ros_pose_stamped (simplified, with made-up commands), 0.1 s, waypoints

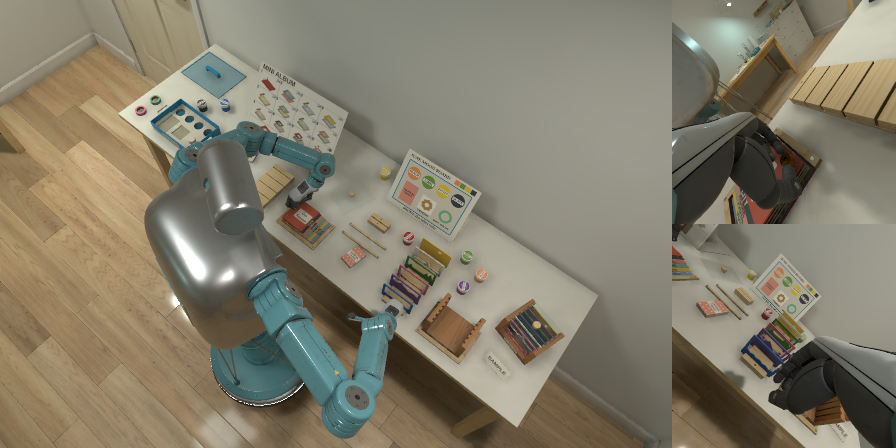R 329 -361 972, 0 0 -100, 95 30 0, 11, tips 15 33 125, 22 60 126, 4 60 125. L 370 210 830, -1 1 -100, 100 -4 -1, 11, tips 18 -29 106, 17 -65 108, 7 -44 74. Base. Camera -90 -664 2438, 28 40 -87, 82 -57 1
right_pose: {position: {x: 0.3286, y: -0.3612, z: 0.9717}, orientation: {x: -0.590, y: -0.807, z: 0.000, w: 0.001}}
right_gripper: {position: 0.0114}
right_thumb: {thumb_x: 0.0149, thumb_y: 0.0334, thumb_z: 0.1245}
right_index: {index_x: 0.0215, index_y: 0.0598, index_z: 0.1259}
right_middle: {middle_x: 0.0042, middle_y: 0.0599, middle_z: 0.1254}
left_pose: {position: {x: 0.3698, y: 0.2101, z: 0.8302}, orientation: {x: -0.722, y: -0.691, z: 0.000, w: 0.005}}
left_gripper: {position: 0.0106}
left_thumb: {thumb_x: 0.0176, thumb_y: -0.0289, thumb_z: 0.1064}
left_index: {index_x: 0.0174, index_y: -0.0652, index_z: 0.1080}
left_middle: {middle_x: 0.0067, middle_y: -0.0438, middle_z: 0.0736}
base: {forward: 0.0000, left: 0.0000, turn_left: 0.000}

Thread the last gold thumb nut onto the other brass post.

right_pose: {position: {x: 0.3285, y: -0.3614, z: 0.9721}, orientation: {x: -0.594, y: -0.805, z: 0.002, w: 0.003}}
right_gripper: {position: 0.0112}
right_thumb: {thumb_x: 0.0150, thumb_y: 0.0328, thumb_z: 0.1245}
right_index: {index_x: 0.0206, index_y: 0.0604, index_z: 0.1251}
right_middle: {middle_x: 0.0043, middle_y: 0.0597, middle_z: 0.1253}
left_pose: {position: {x: 0.3699, y: 0.2099, z: 0.8693}, orientation: {x: -0.722, y: -0.692, z: 0.000, w: 0.004}}
left_gripper: {position: 0.0158}
left_thumb: {thumb_x: 0.0170, thumb_y: -0.0251, thumb_z: 0.1063}
left_index: {index_x: 0.0174, index_y: -0.0690, index_z: 0.1080}
left_middle: {middle_x: 0.0067, middle_y: -0.0435, middle_z: 0.0744}
base: {forward: -0.0001, left: 0.0000, turn_left: 0.000}
